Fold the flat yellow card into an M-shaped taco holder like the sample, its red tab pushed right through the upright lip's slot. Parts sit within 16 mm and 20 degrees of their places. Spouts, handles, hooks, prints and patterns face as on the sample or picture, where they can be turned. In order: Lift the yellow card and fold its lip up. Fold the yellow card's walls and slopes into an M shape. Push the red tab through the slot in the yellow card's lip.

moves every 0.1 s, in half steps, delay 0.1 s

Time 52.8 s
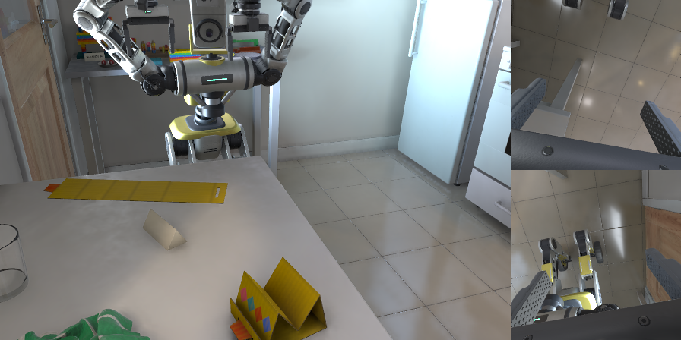C527 R427562564500600500406500467110e375539602 L498569583500600500594500534110e538532640

hold
B504500501
B513500503
B526500506
B539500509
B550501512
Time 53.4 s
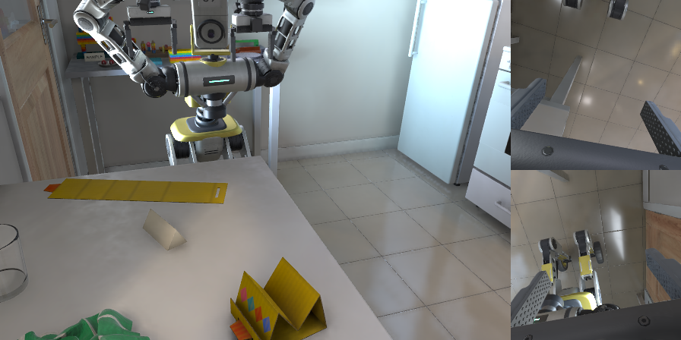C527 R431561557500600499406500466110e377539596 L501569577500600500594500535110e540532636

B557501514
B561501514
B562501514
B560501514
B555500514
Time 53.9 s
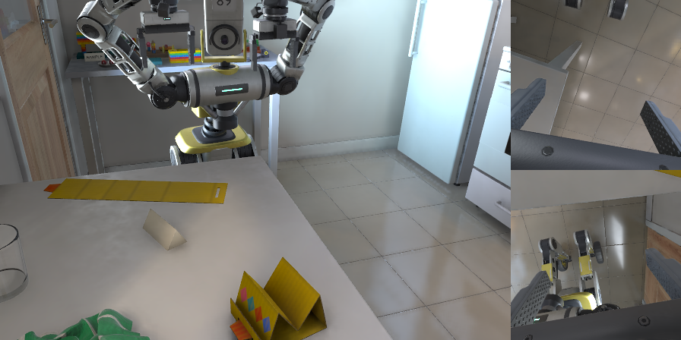C527 R448562525500600500408500461110e391539563 L517569549500600500592500540110e553532611

B547500512
B538500509
B526501506
B513500503
hold
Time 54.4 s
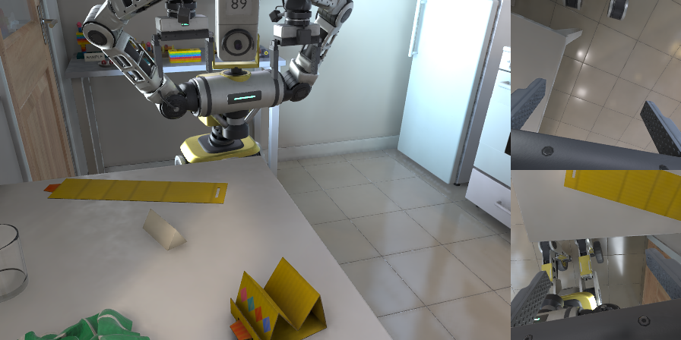C527 R461562504500600500409500458110e404539538 L529569531500600500590500543110e563532593

hold
hold
hold
hold
R500500498500502500500 L500500500500500500460
R502504492500510500500 L498502500502496504460
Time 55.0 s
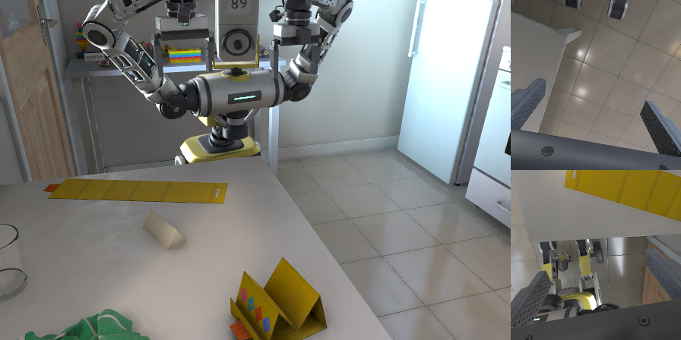C527 R460562505500600500409500458110e404539537 L528569531500600500590500543110e563532592

R507512484500520500500 L496502500506490508460
R511522470500538500500 L492504500510482512460
R514530458500554500500 L488506500513474519460
R516536449500568500500e521498485 L484508499519466527464
R518542443500576500500e521504473 L482508499523458535500
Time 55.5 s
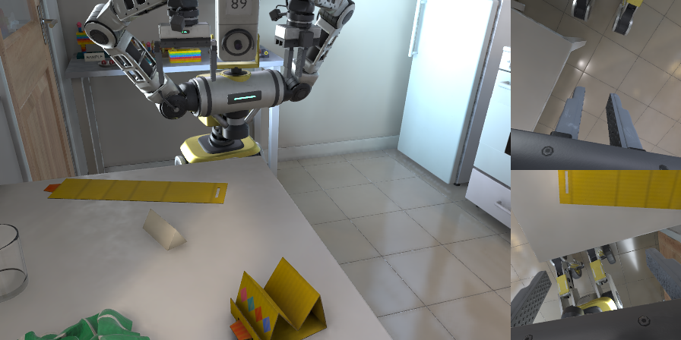C527 R462566499500600500401500484110e407538536 L527570531490599506583505555026e564533590

R518548441500582500500e519514463 L478508499526448541500
R518552445500584500500e516520459 L474508497530442547500
R516552449500580500500e512524458 L472506495534436551500
R514552455498576500500e509524462 L472506493536432553500e567536517
R509552468498568500500e501524470 L472504491536430553500e571540529
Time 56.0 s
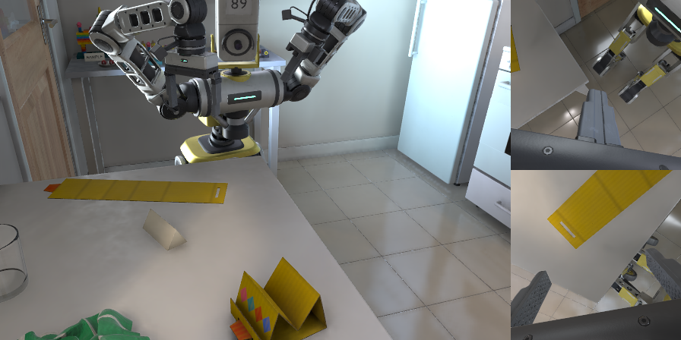C527 R467579483500600500417500556110e412542526 L520572531446583514542512590000e575538590

R507554478500560500500e497522476 L476502489536430555500e562534540
R505560484500556500500e495518482 L478500487536434553500
R505568486500556500500e491524478 L483502485532438547500e554538542
R504576488500554500500e487530475 L485502485528446541500
R504576488498552500500e487534475 L489502486525454537500
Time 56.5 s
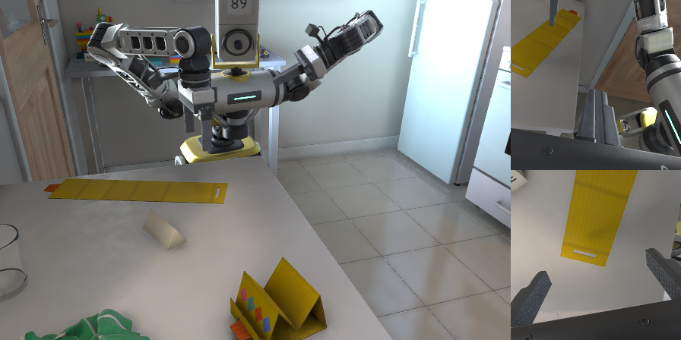C527 R469595477500600500462499592110e412548519 L514573527411545489479484596000e591548600

R502570492498548500500e493526482 L490504488519462531500
R502562494500540500500 L492502490515468523500
R502546494500530500500 L496502494509478514500
R500530496500520500500 L498502496506488510500
R500514498
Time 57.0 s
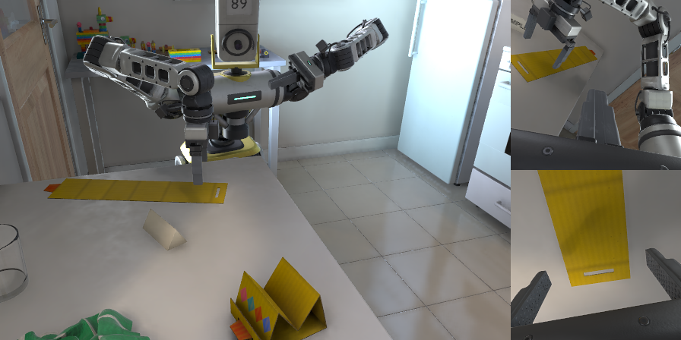C527 R470613475500600500502500600110e410554515 L512574524410525464456460581000e597554606

R500504500
hold
hold
R490514500 L490508496512500506500
R480530499 L480520491526500513500
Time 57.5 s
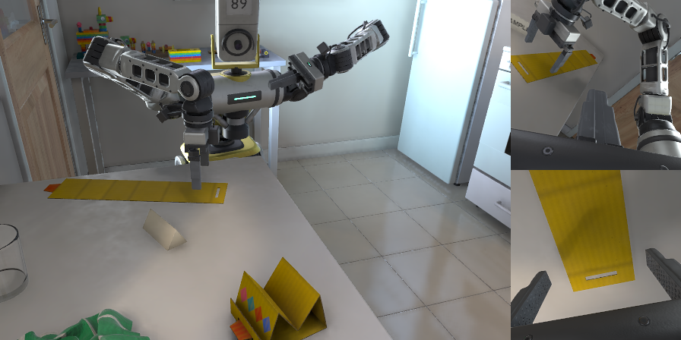C527 R470615475500600500505500600110e410554514 L512574524410523463456457579000e598554606

R476542501 L467536485541500524500
R478544501 L457548480557498532500
R486536499 L449556478571500539500e493532420
R496524500 L445558476576500541500e489542414
R500514500 L447556476572500541500e491554418
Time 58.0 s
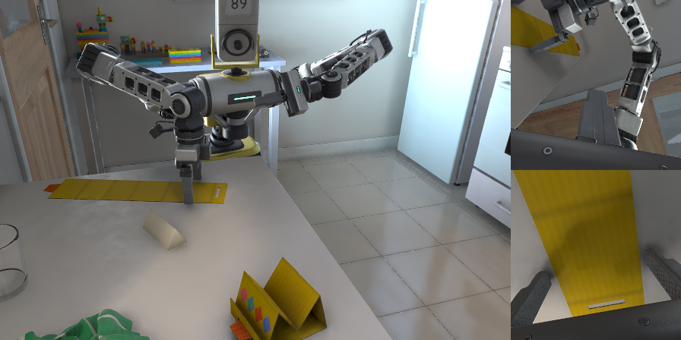C527 R465625475500600500505500600110e406558514 L500586519405513472475414545000e597559591

R500510500500500500493 L455550476565500537500e489558428
L467538481547500526500e490546448
L476526487531500517500e493532468
R500508500500500500493 L488512494516500509500
hold
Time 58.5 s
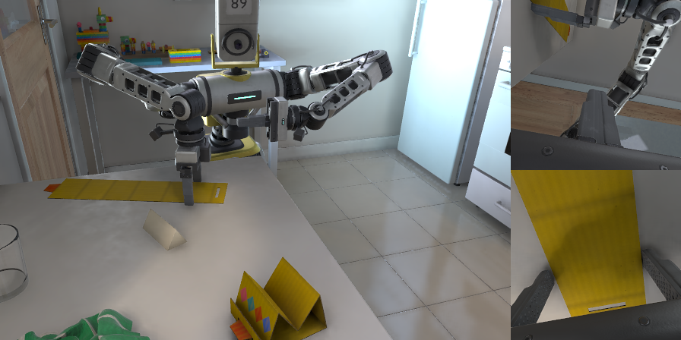C527 R465626474500600500505500600098e406558514 L490597514403500476500400500000e594572574

R500508500502500500493 L500500500
hold
hold
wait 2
R500482500
R500454500500498500500
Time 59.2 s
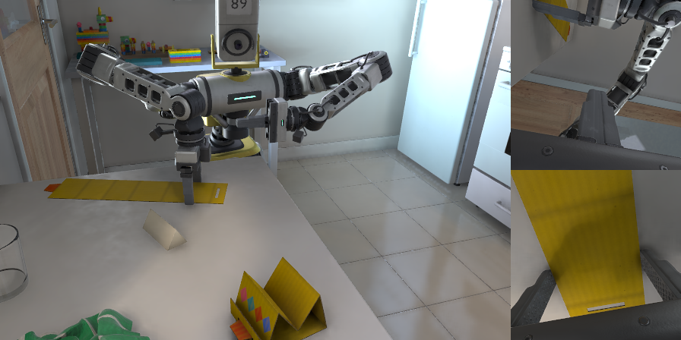C527 R465626475500600500505500600098e406558514 L490597514403500476500400500000e594573573

R502422500498496500500
R504404502500494500500e505476514
R504404502500490500500e510478512
R504416504500484500500
R508426510500464500500
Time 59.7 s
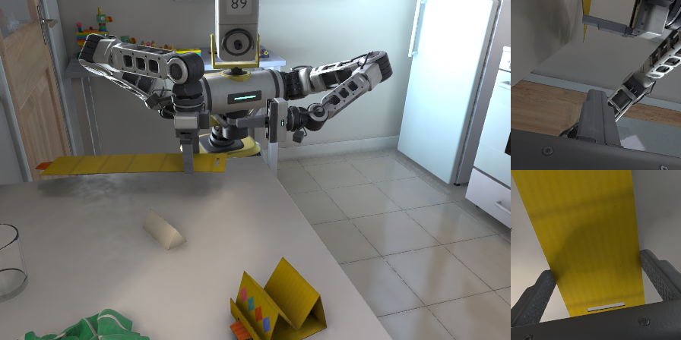C527 R465604475500600499499501600098e407553517 L490597514403500476500400500000e594573573

R513436517500444500500
R515456519500432500500
R517476521500428500500
R515490519500430500500
R513498519500432500500
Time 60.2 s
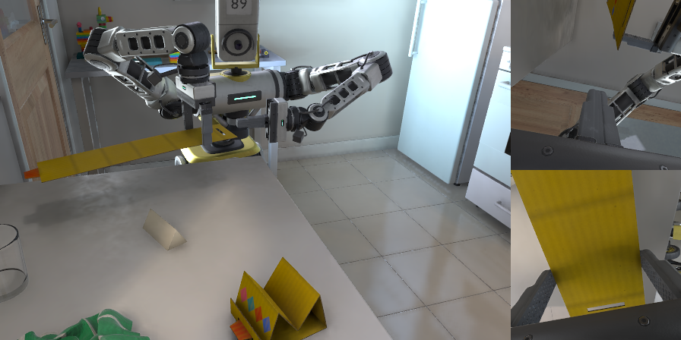C527 R469591480501600500445501584098e409550519 L490597514403500476500400500000e594573573

R511500516500432500500e500512488
R511500516500432500500e500514488
R511502514500434500500e502510490
R511502514500436500500e502508492
R509500514500436500500e502506492
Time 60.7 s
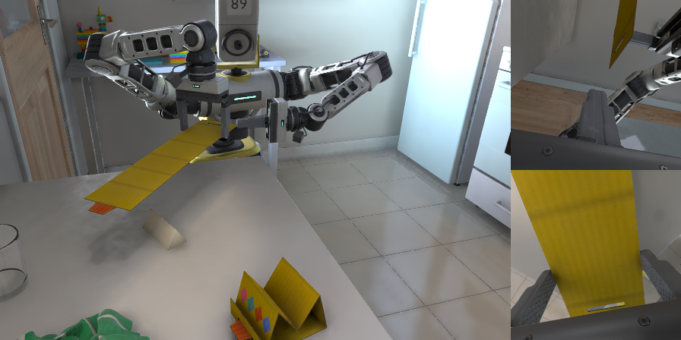C527 R473591484501600500406501535098e410552516 L490597514403500476500400500000e594573573

R509500514500438500500e502506492
R510500512500442500500e504506492
R508500510500446500500 L498500500
R508500508500446500500 L488500498
R508500508500448500500 L474498493
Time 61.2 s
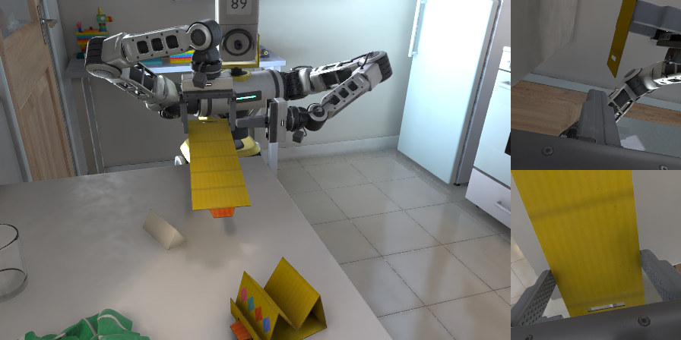C527 R475591487501600500402501479098e410554514 L490596514403500476500400500000e594573573

R508500506500458500500 L468498491
R506500506500468500500 L472498493
R504500504500482500500 L484498495
L494498498
hold
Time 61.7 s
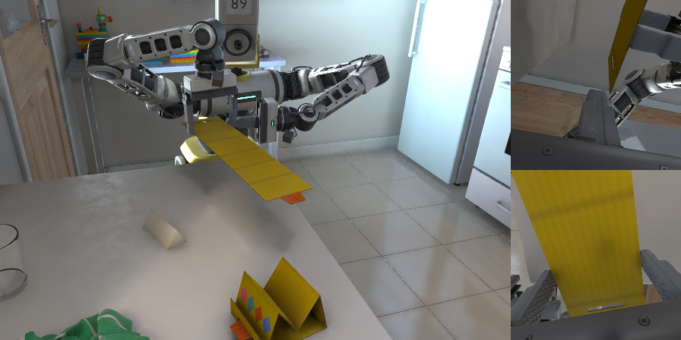C527 R477591489500600500413500451098e411555513 L484596512403500476500400500000e591574569

hold
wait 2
R500500500500500500490 L478500495
L454500488
L445498486e467514463
L450496488e467510467
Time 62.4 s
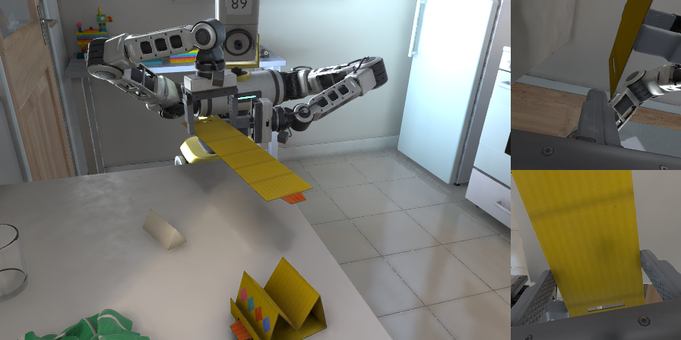C527 R477591489500600500413500451098e411555513 L479596511403500476500400500000e588576565

L470490493e481500483
L490484496e492490498
L502476496e498480506
R500500500 L504470494e496474508
L506470488e494470508
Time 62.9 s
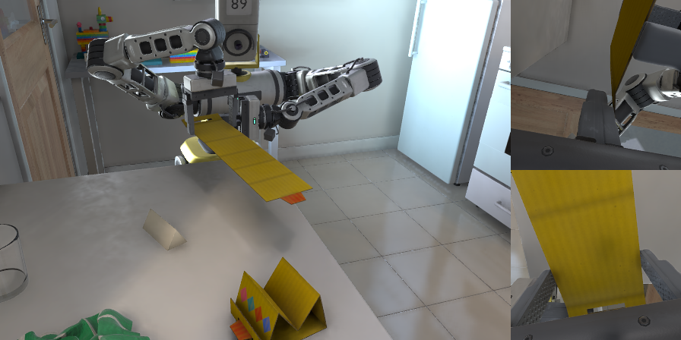C527 R477591489501600501413501451098e411555513 L472593509403500476500400500000e583575561

L509472484e492470508
L511476482e490474506
L511484480e492480506
L509490484
L509492482
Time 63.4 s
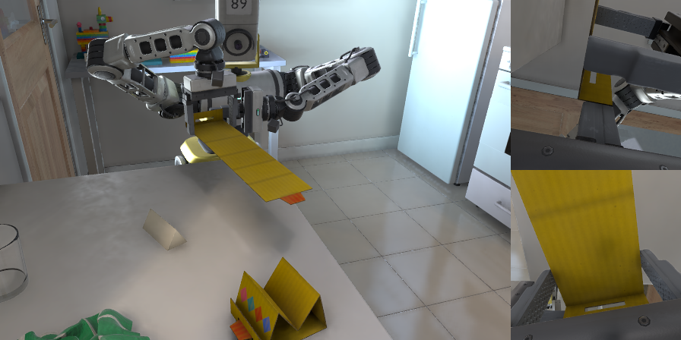C527 R477591489501600500412501452098e411555513 L474586506403500476500400500000e581567563

L507496486
hold
hold
L502502500
L503498514
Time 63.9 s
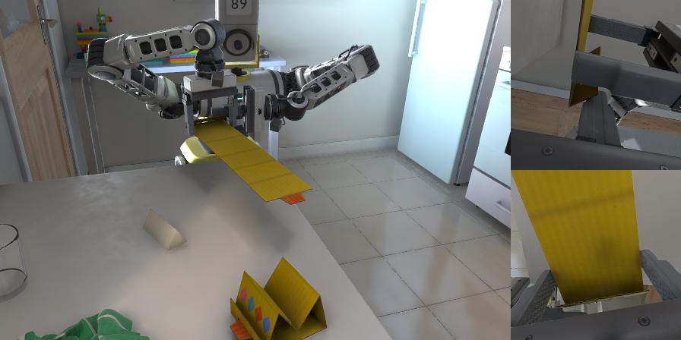C527 R477591489500600500413500451098e411555513 L475585503403500476500400500000e580566563

L507494530
L529496529500502500500
R498500500 L553502518500506500530
R496500508 L564508506500508500500e521484531
R489500520 L558510496500512500500
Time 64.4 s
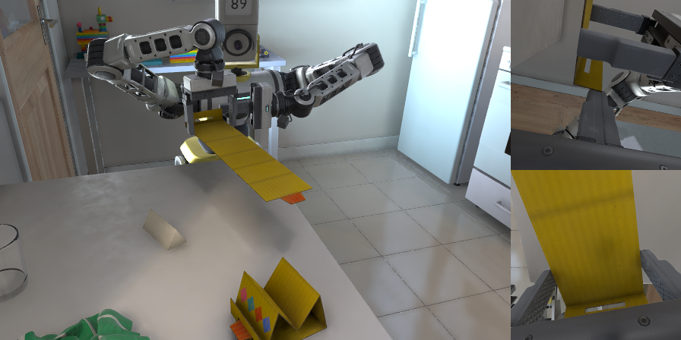C527 R476591489501600500413501451098e411555514 L482585508403500477500400500002e586566569

R481500533 L543512472500516500500
R476500541 L530516447500518500500
R474500545e470510511 L525520429500522500500
R474500545 L527520421500522500500
R479500535 L525518431500518500500
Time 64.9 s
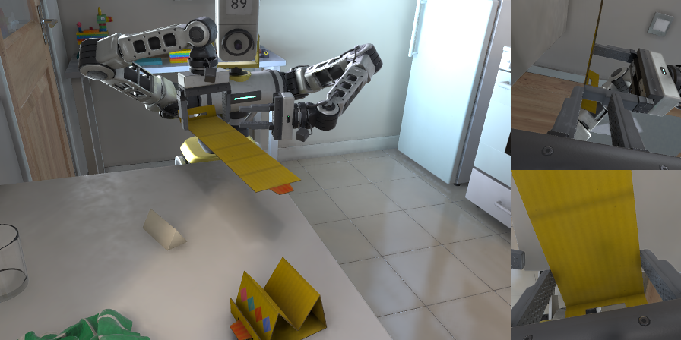C527 R471591498501600500413500451098e404556516 L493588499400500492500400500030e581567563

R485500527 L518512449500512500500
R493500516 L497504472500506500500
R498500504 L472500491e474498487
L454498500
L448498502
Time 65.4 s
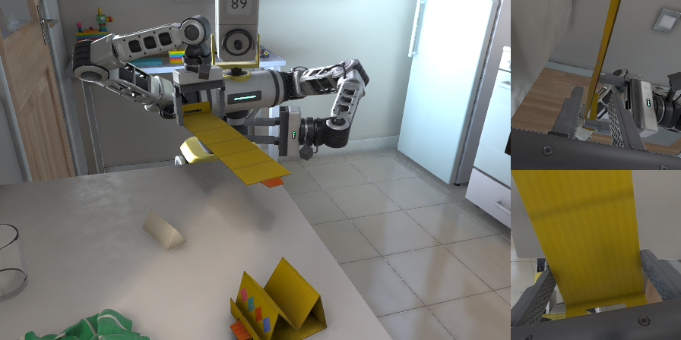C527 R468591504501600500413500451098e400557518 L494591487400500503500400500030e570575553

L460500500
L480500499
L492500500
hold
hold
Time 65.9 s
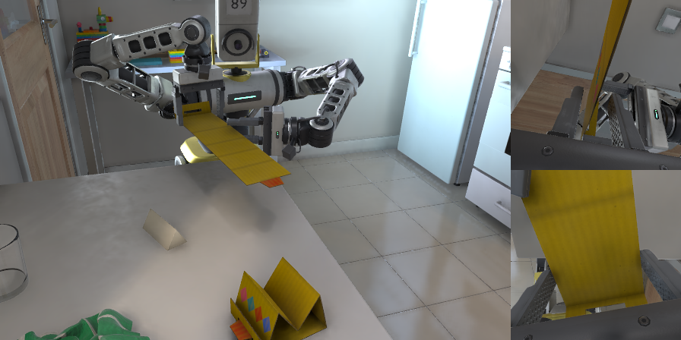C527 R468591504501600500413500451098e400557518 L486591487400500503500400500030e567574551

L500500500500500500470
hold
hold
hold
hold
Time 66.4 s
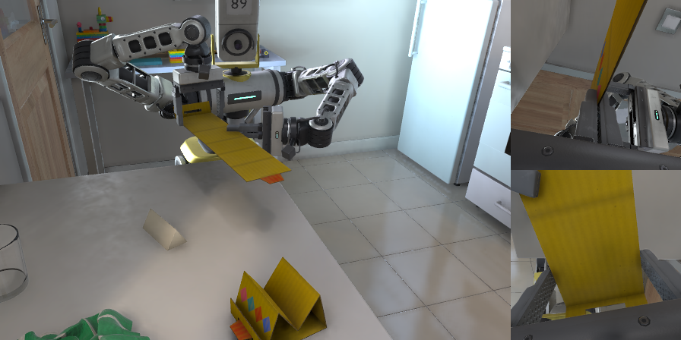C527 R468591504500600500413500451098e400557518 L485591487400500503500400500001e566574551

hold
R500500500500500500512
hold
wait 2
R500494500
R500482500
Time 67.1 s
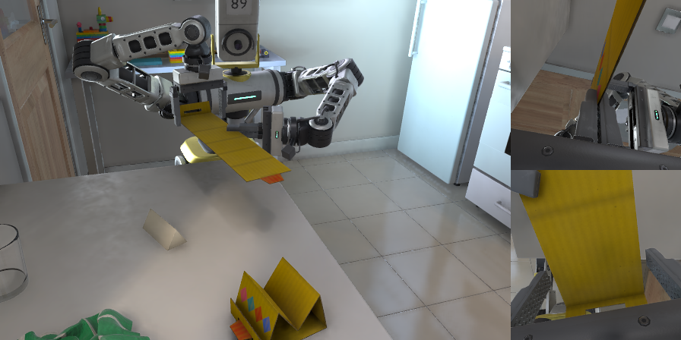C527 R468591504500600500413500451110e400557518 L485591487400500503500400500001e566574551

R496470498 L502498500496500498500
R486466493e499486514 L502492498486500493500
R472470489e489486522 L504486494471500485500
R460476486e479492523 L506482492455502474500
R449480484e471498527 L508478488445502468500
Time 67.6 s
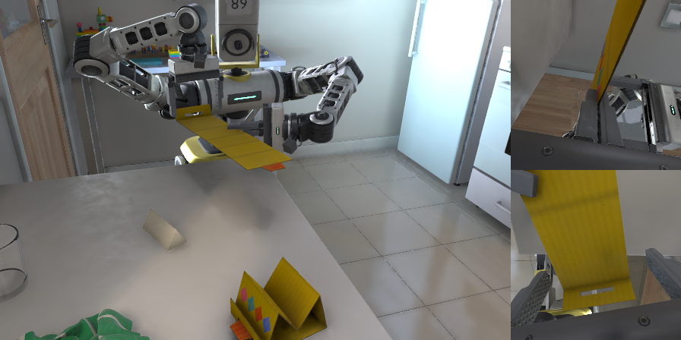C527 R465584503500600500413500451110e400554521 L486589487400506502494401511001e566572552

R437482484e467502531 L511478486437500466500
R429482483502502502500e465504535 L511482484433500465500
R425484483e467504535 L511484482435500465500
R427486483500502502500e467508531 L513490482435500465500
R432486487500502500500e473504531 L513492480431500463500
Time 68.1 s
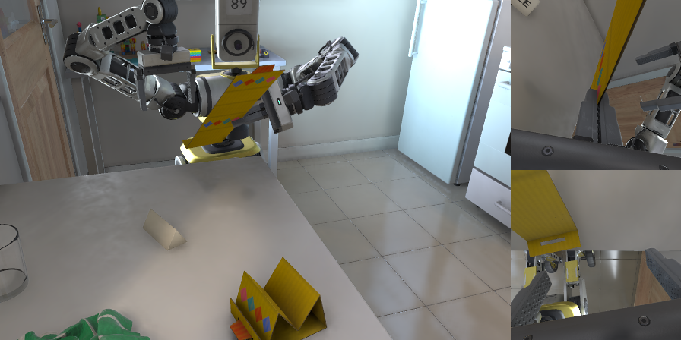C527 R447579498500600501412501452110e391555530 L489584483407536490466430563001e562559557

R444488492e481494535 L515494479427500461500
R458490496500502502500e491488532 L515494479426500459500
R474492499e497486524 L515496481426502459500
R486494503502500502500e501488516 L515498481425502461500
R494494506502500502500e502490512 L513500480423500461500
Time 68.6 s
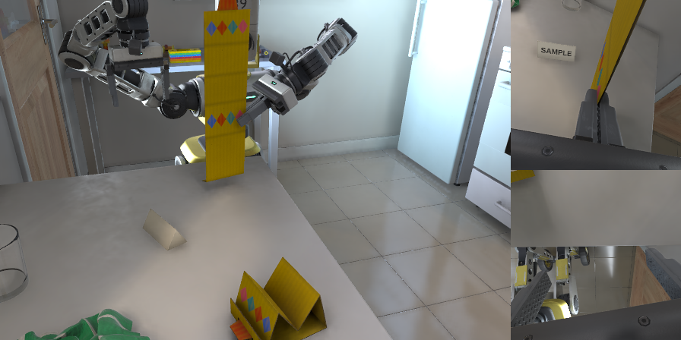C527 R434576496500600501412500453110e386554538 L493582478425552459453500588001e562548566

R496494508e502490510 L513500480418500457500
R496494508502500502500e502490512 L511498482418500457500
R496494508e504490510 L509498484421500461500
R498494508502500502500e504490512 L506500488429500465500
R498496508e504490512 L504500492439500470500
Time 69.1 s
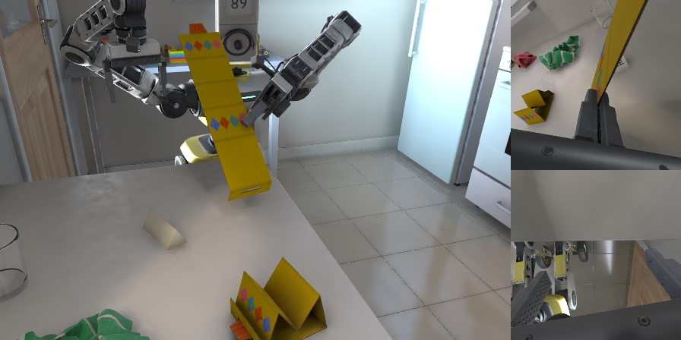C527 R432574498498600503412500453110e386551541 L496582473442534426470575558001e566545572

R498498506504500500500e504490510 L504500496447500472500
R496498506504500500500e504492508 L502500498449500474500
R498498508502500502500e504492508 L500500498451500476500
R502498510502500502500e504494506 L500502498457498478500
R518502513504500502500e508490502 L500502500465498483500
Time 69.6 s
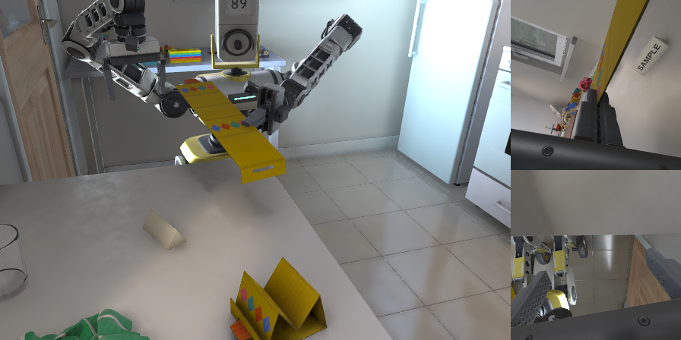C527 R431574500497600505412500453110e387549544 L497582472448507415494599511001e566547569

R541508522504500502500e518480501 L500502500476500489500
R569510531504500502500e530470503 L500502500486500493500
R589512539504500502500e542468496 L500500500
R598514542504500502500e547472482
R599514540504500502500e547478472 L502498498500500500500
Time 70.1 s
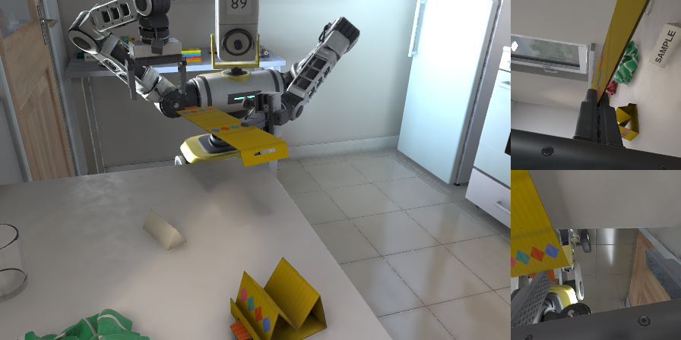C527 R445575507495599509412499453110e394543544 L496583472448495415505599491001e564549566

R587514535504500500500e543486468
R565510527e533494469
R539506516502500498500e519500477
R516502507
hold
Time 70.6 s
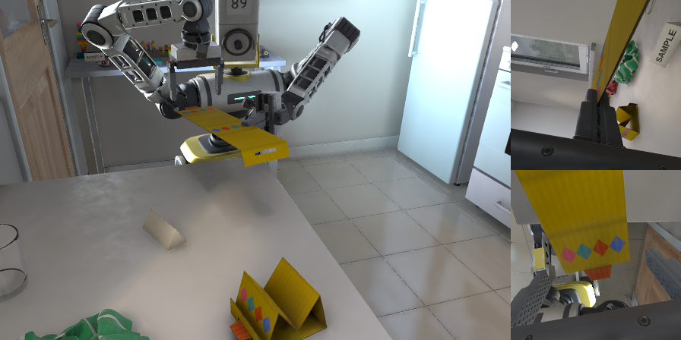C527 R465578515493599511412499453110e404539537 L497583472448495415505599491001e564548566

hold
hold
R500512502506500502500 L502500502
R498524504512500506500 L504500502
R498536504514500509500
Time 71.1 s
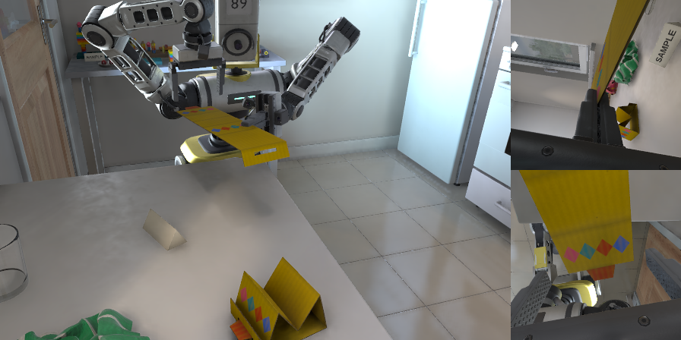C527 R465579516493599513412500453110e404539536 L497583472448495415505599491001e565549567

R496540506514500509500
R496538506510500504500
R498530506
R498518504
R498510502
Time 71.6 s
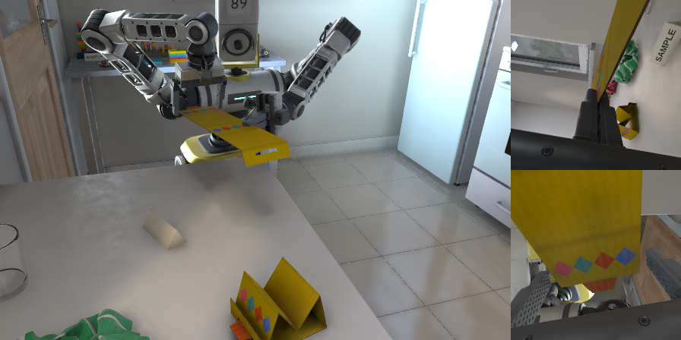C527 R465589517488597523412500453110e405541532 L497583472448495415505599491001e565549567

hold
R500502500
R500500500500500500460
R500500500500500500460
R500500500500500500460
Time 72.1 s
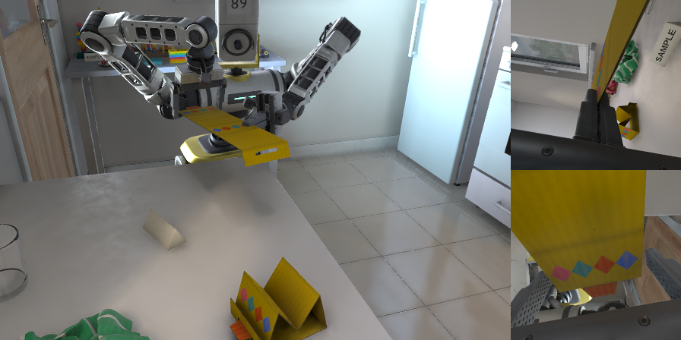C527 R464590517488597523412500453110e404542532 L497583472448495415505599491001e565549567

R500500500500500500490
R500500500500500500490
R500500500500500500490
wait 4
R500502500508500504500 L500502500490500496500
R500504500516500509500e517506477 L500504502482500491500
R502506500520500511500e517514467 L500508502480500489500e507518486
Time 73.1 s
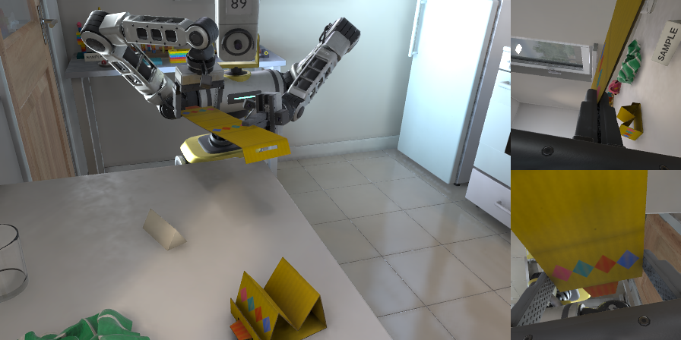C527 R464591517486595526412500453098e405542532 L497583472448492415507599486001e565549566

R500506500516502509500 L498506502482500491500e515524487
R500502500506500502500 L496502508
R500498502494500498500 L493498514502500502500
R500496502488502494500 L487498522510500504500
R502494498486502491500 L485500525516500507500
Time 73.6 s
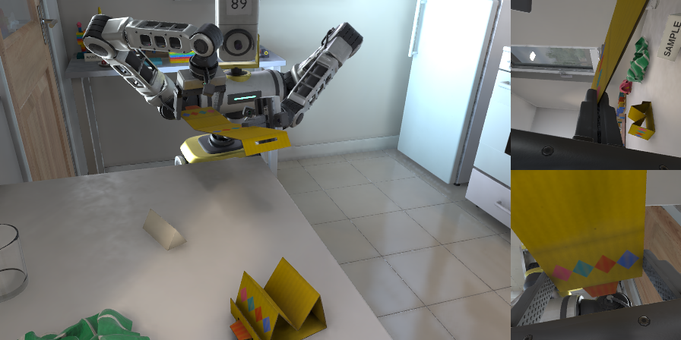C527 R464592518482593532412499453098e407543527 L497584474448487415511597479001e566552564

R502486496488502492500 L483498527522500511500
R502476498490502494500 L483498529527500515500
R502464500492502496500 L483496533533500517500
R500458502492500496500 L483494533537500519500
R498456504492500496500 L485492529539500522500
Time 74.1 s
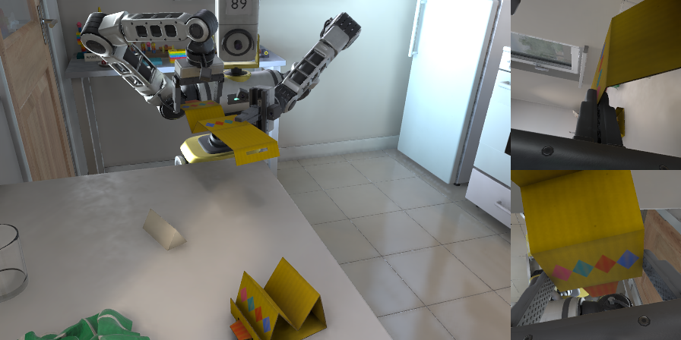C527 R464585518487596524412500453098e405543531 L492583482448502414499600503001e566546570

R498460504492500496500 L487494524541500522500
R500460500490500496500 L491496518545500522500
R504462494486500493500 L493498514547500524500
R507462486484500493500 L494500512549500524500
R509464480484500491500 L496500508549500524500
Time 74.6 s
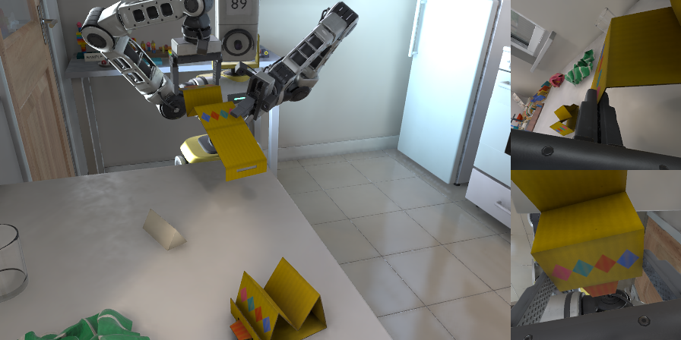C527 R464574518492599514412500453098e404540535 L489582487445525420477588543001e565539578

R513468474484500493500 L500502502549500526500
R515474471486500493500 L502504496549500526500
R517484467488500494500 L506504490549500524500
R517494467490500496500 L506504488547500522500
R517498467492500496500 L506504488547500524500
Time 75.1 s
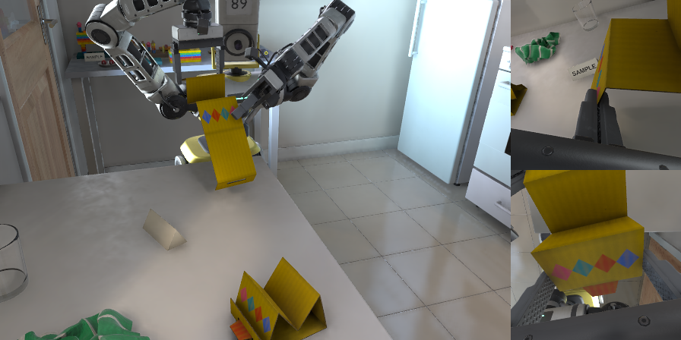C527 R468567510499600502412500453098e406538536 L490582486437544436460552575001e563538579

R519502465492502498500 L506506488549500524500
R519504463494500498500 L507504486551500524500
R517506465494500498500 L507506486551500526500
R519508465494500500500 L509508486547500524500
R517508465494500498500e515506479 L508508488545502522500e502536458
